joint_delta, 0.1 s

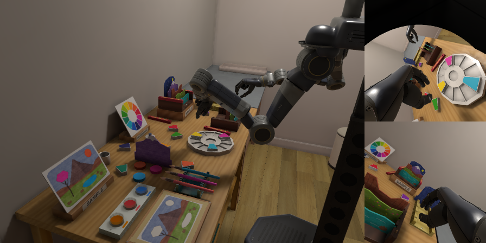R joints 88 49 -114 114 3 -30 45, 497 -189 134, 48 13 -87, 84 23 49, 13, tips 15 33 125, 24 61 125, 7 61 125, -10 41 66, -21 39 60. L joints 25 31 4 92 50 -115 -99, 481 266 163, 37 -6 -93, -3 100 -7, 24, tips 15 -27 125, 24 -66 125, 6 -66 125, -10 -40 66, -21 -39 59. Torso joints 619. Base. Camera -83 1232 621, 51 -76 -41, -82 -58 4

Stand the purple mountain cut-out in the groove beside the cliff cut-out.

R508590519465577574508501t500500500i500501500m500501501l499500500 L579553464421514511475500t500500500i500500500m500500500r500500500l500500500
